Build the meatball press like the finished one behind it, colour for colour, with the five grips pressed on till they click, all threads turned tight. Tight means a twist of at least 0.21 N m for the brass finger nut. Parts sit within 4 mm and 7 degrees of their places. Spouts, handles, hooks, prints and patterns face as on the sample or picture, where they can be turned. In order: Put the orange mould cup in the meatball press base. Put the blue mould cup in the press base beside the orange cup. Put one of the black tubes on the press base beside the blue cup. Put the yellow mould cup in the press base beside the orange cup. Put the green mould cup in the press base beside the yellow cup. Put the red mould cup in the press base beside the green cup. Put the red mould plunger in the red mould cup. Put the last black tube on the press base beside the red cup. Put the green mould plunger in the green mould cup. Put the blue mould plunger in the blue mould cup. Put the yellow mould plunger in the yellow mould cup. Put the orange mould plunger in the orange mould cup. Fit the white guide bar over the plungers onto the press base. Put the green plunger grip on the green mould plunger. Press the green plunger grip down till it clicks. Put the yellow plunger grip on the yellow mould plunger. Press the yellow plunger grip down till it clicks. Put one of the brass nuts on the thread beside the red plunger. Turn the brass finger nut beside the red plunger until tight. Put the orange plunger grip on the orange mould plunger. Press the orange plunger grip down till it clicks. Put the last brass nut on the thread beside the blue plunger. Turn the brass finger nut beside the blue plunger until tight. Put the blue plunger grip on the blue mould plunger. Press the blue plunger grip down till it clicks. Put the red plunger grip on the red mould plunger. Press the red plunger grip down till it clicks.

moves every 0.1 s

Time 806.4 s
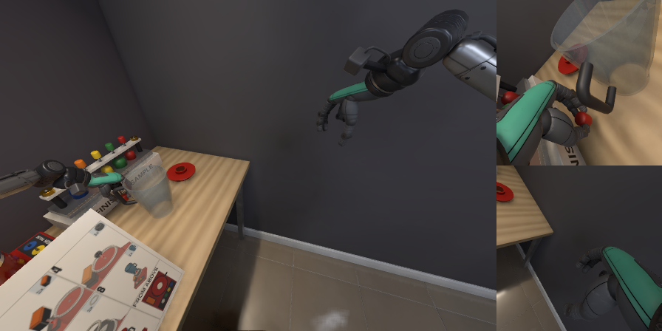C539 R561552344500600500474500597063t515507625i524585625m506585625r490540566l478539559e622540266 L383626352500600500449500414017t515469624i524438625m506437625r490460559l479460553e384549256 E500536

L500499500
Lr499499499l500499499
hold
L501494500
L501483501500499500500r500499499l500499499
L503468503500497500500
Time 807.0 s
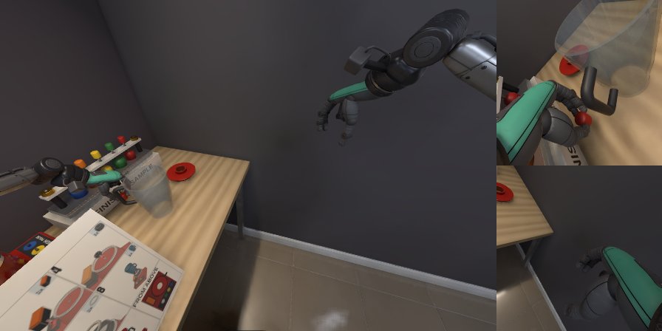C539 R561552344500600500474500597063t515507625i524585625m506585625r490540566l478539559e622540266 L383624352500600500450500414017t515469624i524438625m506437625r490459557l478458551e384548255 E500536

L504455505500496500500
L505447506500495500500
L505443506500495500500
L505443506500495500500
L505443506500495500500
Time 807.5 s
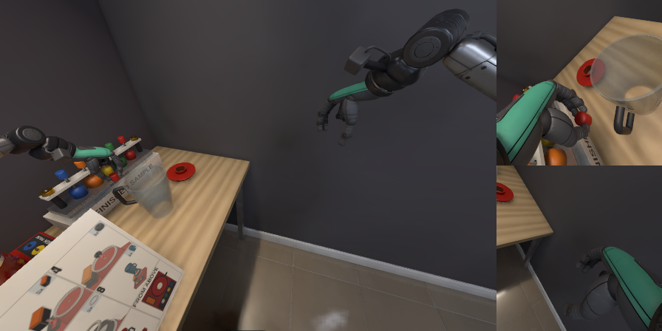C539 R561552344500600500474500597063t515507625i524585625m506585625r490540566l478539559e622540266 L385601355500600500456500410017t515469624i524438625m506437625r490458556l478458551e382542252 E500536

L506447507500494500500e500485502
L508453510500492500500
L512467515500489500500
L517484520499485499500
L519496523500483499500
